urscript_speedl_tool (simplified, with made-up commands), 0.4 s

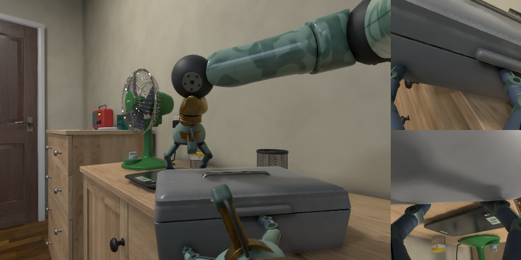R -16 76 404, -7 90 42, -99 0 -17, 43, tips 0 -27 96, 0 26 97. L 37 118 237, -7 15 99, 95 -30 11, 79, tips 0 43 96, 0 -47 96. Head -40 0. Camera 956, 0 0 100, 100 0 0

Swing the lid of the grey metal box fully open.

right: speedl(in_tool([0.001, 0.001, 0.001, 0.00, 0.00, 0.00]), a=5)
right: rq_move(111)
right: set_thumb([0.000, 0.000, 0.000])
right: set_index([0.000, 0.000, 0.000])
left: speedl(in_tool([0.012, -0.003, 0.001, -0.09, -0.03, -0.36]), a=5)
left: rq_move(37)
left: set_thumb([0.000, 0.007, 0.000])
left: set_index([0.000, 0.000, 0.000])
set_head([0.00, 0.00])
